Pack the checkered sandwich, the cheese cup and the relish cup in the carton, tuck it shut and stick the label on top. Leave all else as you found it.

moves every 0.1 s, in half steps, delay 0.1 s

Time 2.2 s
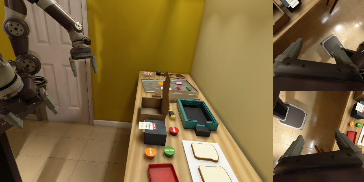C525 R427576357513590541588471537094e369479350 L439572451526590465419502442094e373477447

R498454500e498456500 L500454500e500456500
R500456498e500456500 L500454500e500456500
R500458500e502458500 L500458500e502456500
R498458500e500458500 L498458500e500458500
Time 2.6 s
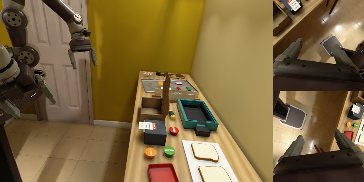C525 R427567357513590541588471537094e369470350 L439563451526590465419502442094e373468447

R498458500e500458500 L498458500e500458500
R498466500e506460497 L498466500e506458503
R500476500e510466497 L500476500e508464503
R500488500e506482497 L500488500e504482502
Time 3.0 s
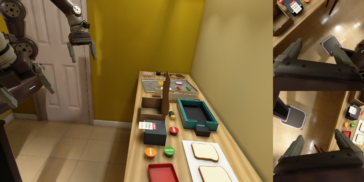C525 R427559357513590541588471537094e370462349 L439555451526590465419502442094e374460448

Le500496500
hold
hold
hold
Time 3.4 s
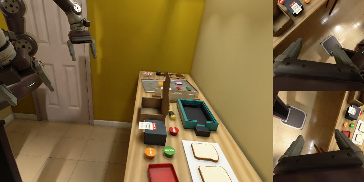C525 R427558357513590541588471537094e370461349 L439555451526590465419501442094e374459448

B501503500
B502509501
B503516501
B505522502
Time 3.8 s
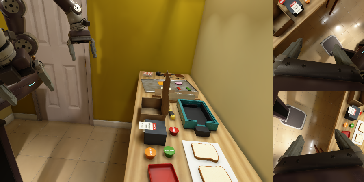C525 R427558359513590541588470537094e371461353 L439554453527590466419502442094e375459451

B506529502
B507535503
B508540503
B510544503
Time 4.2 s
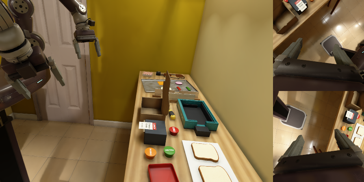C525 R432558372513590541588470538094e376461366 L443554466527590466419502441094e380459465

B511550503
B511555504
B512558505
B513563505
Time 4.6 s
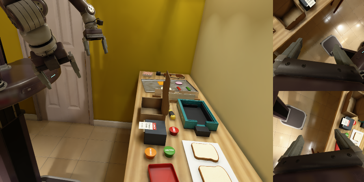C525 R439558390512590541587470539094e382461382 L449554484527590466420502441094e384459480

B514566505
R500498502 B514569505
B515571505
B515573505
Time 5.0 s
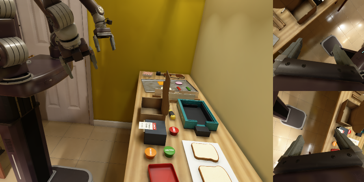C525 R449558422512590541587471540094e394461416 L458554516528590466421502439094e395459514

B516574505
B516575506
B516575506
B515575506
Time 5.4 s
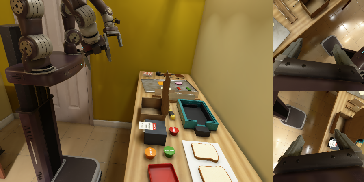C525 R458558449511590541586471541094e402461439 L466554544528590467421502438094e401459537

B515573505
B515572505
B515570505
B514568505
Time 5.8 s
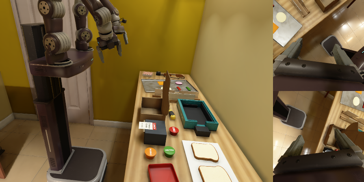C525 R469558485510590542585471543094e414461477 L475555580529590467423501437094e411459575

B513564505
B512561505
B512557504
B511552504
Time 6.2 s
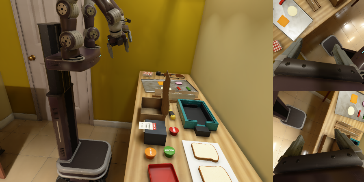C525 R477558512510590542585471544094e421461502 L481555607529590467423501436094e418459601

B510547503
B509543503
B508536503
B507531503
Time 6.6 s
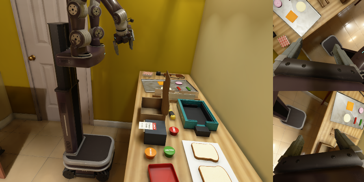C525 R482558532509590542584471545094e426461521 L486555627529590468424501435094e422459619

B505525502
B504519501
B502512501
B501506500
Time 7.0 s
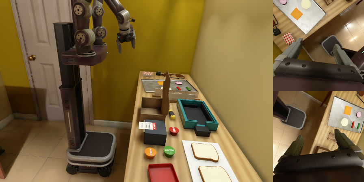C525 R485558542509590542584471545094e428461528 L488555637529590468424501435094e423459626

hold
hold
hold
hold
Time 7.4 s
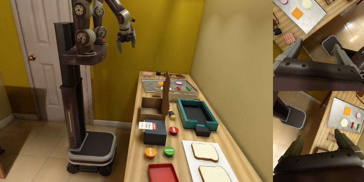C525 R485558542509590542584471545094e429461530 L488554637529590468424502435094e424459628

hold
L508516512500496500500
L516534524500492500500
L528554538500486500500
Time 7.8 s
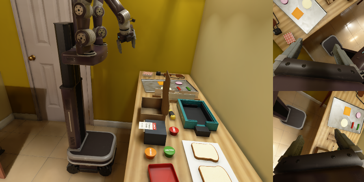C525 R485558543509590542584471545094e429461530 L489557639530590468426501433094e428460630

L540570550500482500500
L544580558500480500500
L544582560500480500500
L542582560502480500500
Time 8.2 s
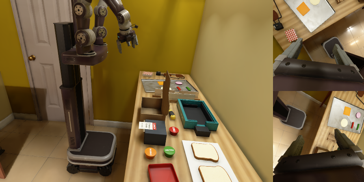C525 R485558543509590542584470545094e429461530 L497572649533590471434500425094e445466643

L542582560502478500500
L542582560502478500500
L542580558502480498500
L542580558502480498500
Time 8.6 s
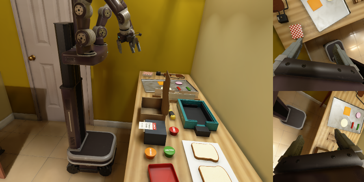C525 R485558543509590542584470545094e429461530 L506590662536590476446499416094e460478656

L542582560502478500500
L544582560502478500500
L544582558502478498500
L544582556502478498500
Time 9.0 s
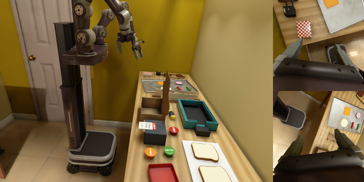C525 R485558543509590542584471545094e429461530 L515607674538591482458499409094e470494666

L544582552502478498500
L546584546502478498500
L544582536502480498500
L534566518502484500500
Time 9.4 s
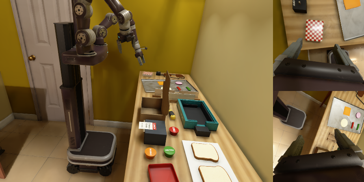C525 R485558543509590542584471545094e429461530 L522623683540591487471499404094e476508671

L524544506502488500500
L514520498
L504504498
hold
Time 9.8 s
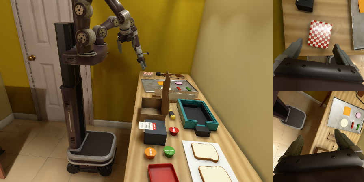C525 R485558543509590542584471545094e429461530 L528634685540591491479499402094e481519671

hold
hold
hold
hold
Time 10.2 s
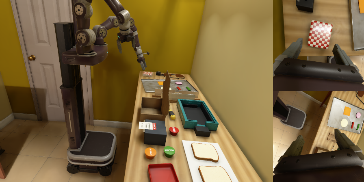C525 R485558543509590542584471545094e429461530 L528634685541591491479500402094e481519671

L498496498
hold
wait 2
L510510494
L520524488
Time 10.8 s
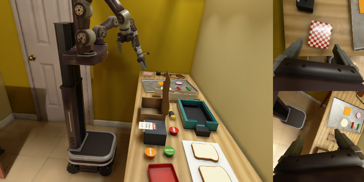C525 R485558543509590542584471545094e429461530 L528634685541591491479500402094e481519671

L528536486500502498500
L528540488
L522540492
L518536494
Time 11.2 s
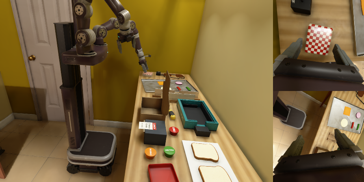C525 R485558543509590542584471545094e429461530 L534643683541591490478500402094e485529670

L512528496
L508520496
L504508498
L500502498500500500500
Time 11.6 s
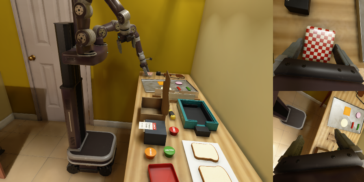C525 R485558543509590542584471545094e429461530 L537648682541591490478500402094e486534669

hold
L498496498500500500497
hold
L498496498500500500497
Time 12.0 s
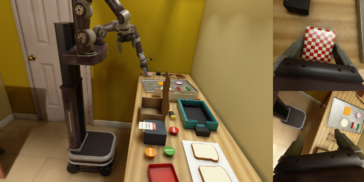C525 R485558543509590542584471545094e429461530 L537649682541591490478500402091e486534669

hold
L498498500500500500497
hold
L498498500500500500497
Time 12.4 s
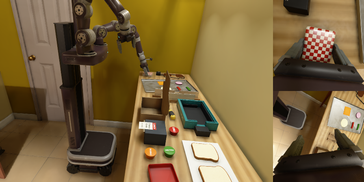C525 R485558543509590542584471545094e429461530 L537648682541591490478499402085e486534669

L500496498
hold
L498496498
L496492498500500498497
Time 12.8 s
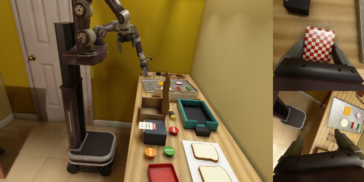C525 R485558543509590542584471545094e429461530 L537648682541591490478499402083e487534669

L496478500
L494460500
L484438500
L474422498
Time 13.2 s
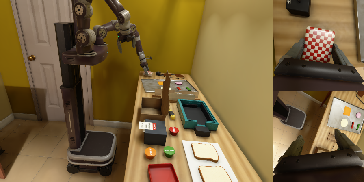C525 R485558543509590542584471545094e429461530 L536643683542590490478500402083e485527669

L466418476500498502500
L464424444500496502500
L470446412500496502500
L476466392500496502500
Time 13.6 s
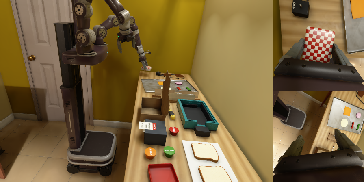C525 R485558543509590542584471545094e429461530 L530628676542591492480500402083e481510662

L480482384500494502500
L480486382500494502500
L480488384498496502500e490484418
L480486384498496502500
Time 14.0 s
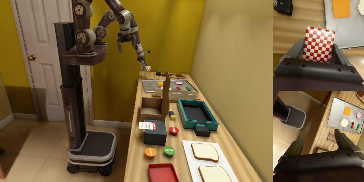C525 R485558543509590542584471545094e429461530 L527624653541591494484501401083e478506645

L482486384498494500500
L482486384498494500500
L480488384498494502500
L480488384500494502500
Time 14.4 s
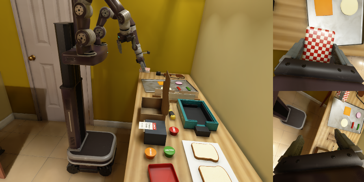C525 R485558543509590542584471545094e429461530 L525622633541591495488500401083e473505631

Re500498500 L482486384500494502500e432522436
Re500498498 L480486384498496500500e450516444
L482486388498496500500e474506448
L484488392498494500500e488500448
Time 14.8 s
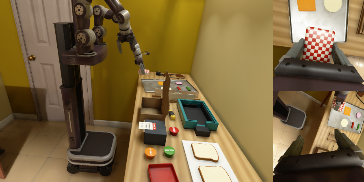C525 R485558543509590542584471545094e429461530 L522619609540592498493501400083e460508618

L488490412e498496456
L490492438498498502500e504496468
L494494468e504496484
Le502498494
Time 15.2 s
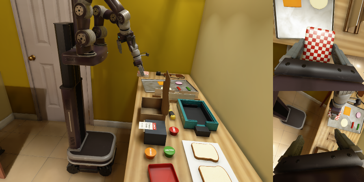C525 R485558542509590542584471545094e429461530 L520617590539592499496500400083e458508608

hold
hold
hold
hold
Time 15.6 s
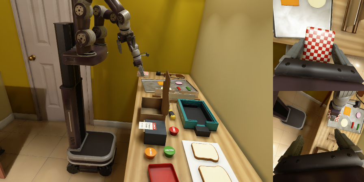C525 R485558543509590542584471545094e429461530 L520617590539592498496500400083e459508608

hold
L496500502
hold
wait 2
B500498500
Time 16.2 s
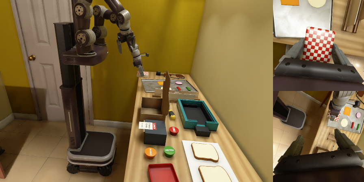C525 R485558543509590542584471545094e429461530 L519617590539592498496500400083e458508608

B500491500
B500481500
B501471500
L498496490 B501462500
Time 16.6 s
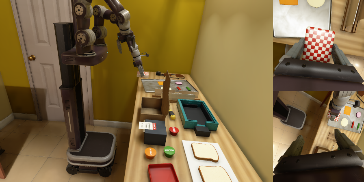C525 R485558541509591541584471545094e428461526 L519617588539592498496499400083e458508605

B501454500
B501446500
B502440500
B502436500
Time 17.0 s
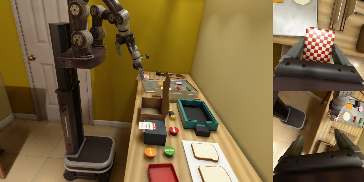C525 R485558518509590542584471545094e428461501 L519617565539592498496499400083e458508580

B502432500
B501431500
B501430500
B501432500
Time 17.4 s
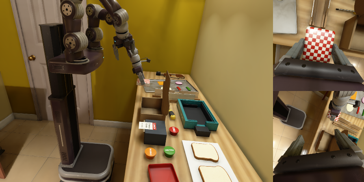C525 R484558489509590542584471545094e428461473 L519617536539592498496500400083e458508551

B502435500
B502440500
B501446501
B501453501
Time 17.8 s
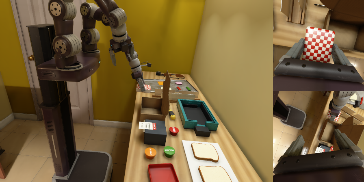C525 R484558462509590542584470545094e427461447 L518617509539592498496500400083e457508526

B501460500
B501469500
B500479500
B500489500
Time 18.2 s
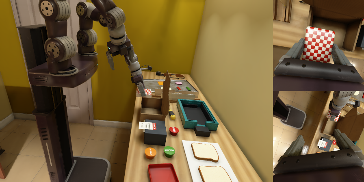C525 R483558446509590542584470545094e427461433 L518617494539592498496500400083e457508512

hold
hold
hold
hold
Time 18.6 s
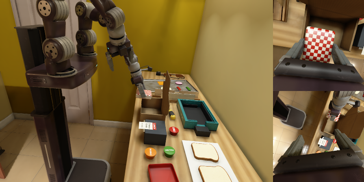C525 R483558446509590542584471545094e427461432 L518617493539592498496500400083e457508511

hold
R504514486502510500500 L516500494
R512528478504522502500 L538506494500500498500
R518542472506530504500 L564514490e556518482
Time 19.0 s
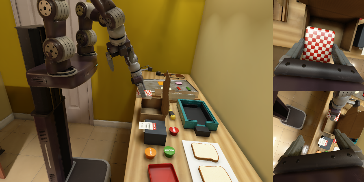C525 R484560444511590543586470541094e430462431 L520618492539592498496500400083e460509510

R524548468506534504497 L580522486500502496500
R524550466506538504500 L572542488
R522550464506538504500 L550560492
R518550464506538502500 L524574496
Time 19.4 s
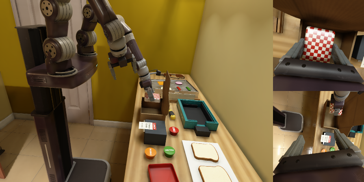C525 R489569438517588543594472520091e437464427 L533623490540592498495500400083e470515507

R518548464506536502497 L508578500
R520548464506536504500 L502572502
R522548466506538504500 L500564500
R522550464504538504500 L500548500
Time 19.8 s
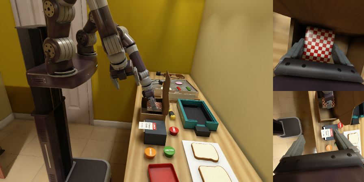C525 R493580431526587542596474494088e447469421 L537639490540592498495500400083e475530506

R520550464506538502497 L498530500500500498500
R520548464506536502500 L498514500
R520548464506536502500 L498506500500500498509
R522548464506538504500 L498502502
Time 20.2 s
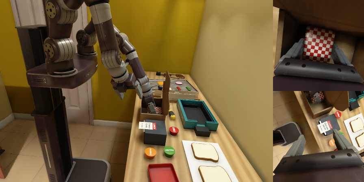C525 R499592422535586538591479464085e456479412 L537647490541591498495500400083e475539506

R522548464506538504497 L498500502
R522548464504538502500
R522550464504538502500 L498496502
R522548464506536502500 L498478502
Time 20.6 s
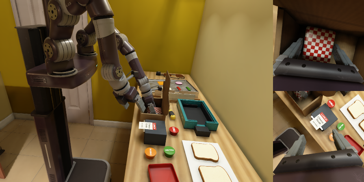C525 R504603414542585531578483440082e462489407 L537648490541591498495500400092e475539506

R522548464506536504497 L496458502
R520548464506538504500 L496436502
R520548466506538502497 L494418504
R522546468506538502500 L494402508500504500500
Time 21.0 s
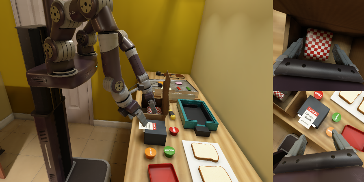C525 R508612407546585525563489423079e465496403 L537640490541591498495500400092e474532506

R522546468506538502500 L494396516500510500500
R524548470506538502500 L496402534500522500500
R524550472504536502500 L500414550500532500500
R526550478504536504500 L504424556500536498500
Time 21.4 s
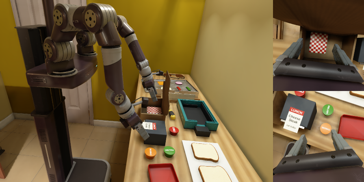C525 R513625400549586515537495407076e471509400 L537618494542591493484500401092e474506511

R528548484506536504500 L506430558500538498497
R526544492506532502500 L508438554500538498500
R522536498504526500500 L510444548500540498500
R514518502502516500500 L520456538498540498500
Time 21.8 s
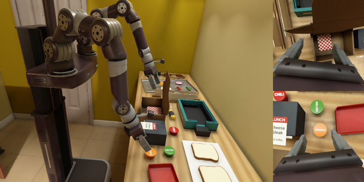C525 R518634396549587508516500401076e474517400 L539605503541590483462500408089e481492518

L532470528498536498500
L540486516500530498500
L542498504502524498500
L526502500
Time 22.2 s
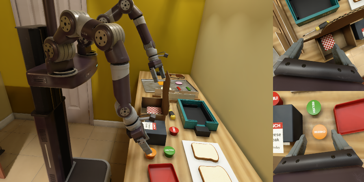C525 R520637396550587505509501400076e476519401 L545598509536589472440500420089e483490526

L508498500500504500500
hold
hold
hold
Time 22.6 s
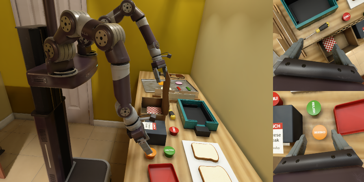C525 R520637396550587505509501400076e476519402 L549599509534589471435500424089e485492526

L498500502
R498498502
R498496502
hold
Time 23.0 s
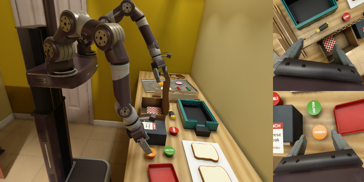C525 R520637396550587505509501400076e476519402 L549599509534589471435500424089e485492526

hold
hold
R502516500
R506534498
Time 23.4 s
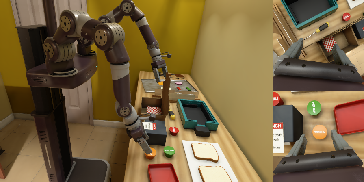C525 R520638396550587505509501400076e476520401 L549599509534589471435500424089e485492526

R514542500
R520540502
R518532502
R510522502
